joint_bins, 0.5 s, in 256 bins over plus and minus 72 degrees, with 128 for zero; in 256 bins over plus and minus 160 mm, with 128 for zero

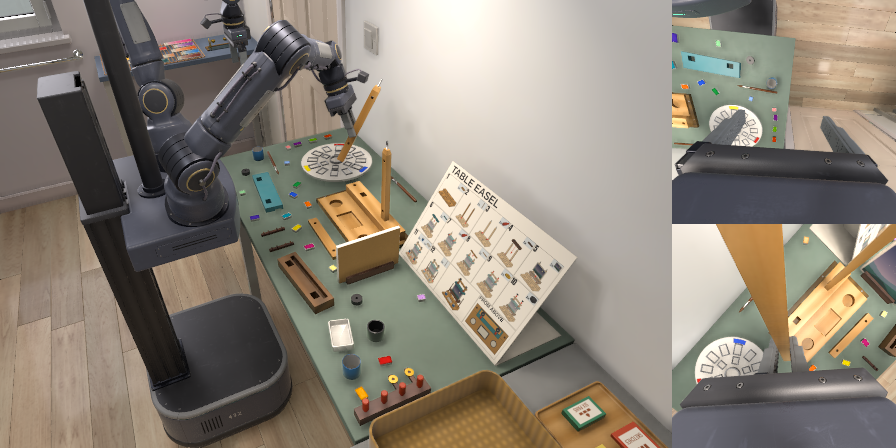R joints -11 47 24 84 121 -73 98, 543 -76 227, 22 -28 -94, -67 -74 6, 15. L joints -20 -5 -27 108 -23 75 -1, 336 335 331, 0 0 -100, 0 100 0, 110. Torso joints 572. Base. Camera -22 -1257 911, 31 73 -62, 91 -41 -4

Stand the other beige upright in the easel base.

116 141 108 120 122 111 179 0 128 128 128 128 128 128 128 255 128 128 128 128
